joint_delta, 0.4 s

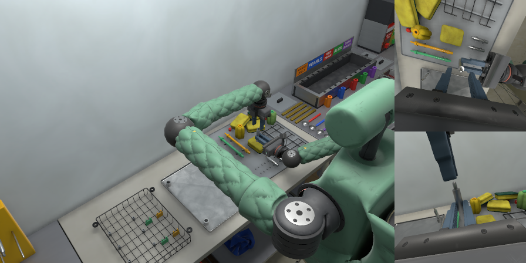R joints 31 59 -71 126 -47 -65 100, 679 -256 967, 100 2 0, 2 -100 0, 15. L joints 90 4 -99 90 89 -81 -3, 690 -255 1040, 0 0 -100, -100 -1 0, 40. Torso joints 788. Base. Camera -216 740 2171, 62 -43 -66, -61 -79 -6

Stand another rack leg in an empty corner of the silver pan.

R500500500501500500500485 L471494484489473517500463
